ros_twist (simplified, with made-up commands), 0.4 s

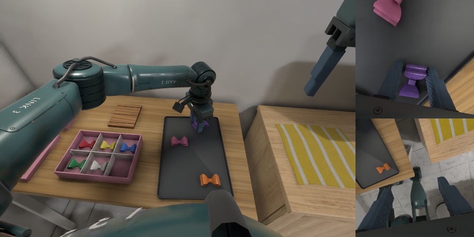R 375 -182 330, 0 0 -100, 0 -100 0, 68. L 536 41 18, 0 0 -100, 81 59 0, 36. Base. Head 12 46. Camera 108 17 493, 68 15 -72, 21 -98 0

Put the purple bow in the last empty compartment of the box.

right_twist: {linear: {x: 0.000, y: 0.000, z: 0.000}, angular: {x: 0.00, y: 0.00, z: 0.00}}
right_gripper: {position: 0.068}
left_twist: {linear: {x: 0.001, y: 0.000, z: 0.002}, angular: {x: 0.00, y: 0.00, z: 0.00}}
left_gripper: {position: 0.029}
cmd_vel: {linear: {x: 0.000, y: 0.000}, angular: {z: 0.000}}
head: {pan: 0.00, tilt: 0.00}
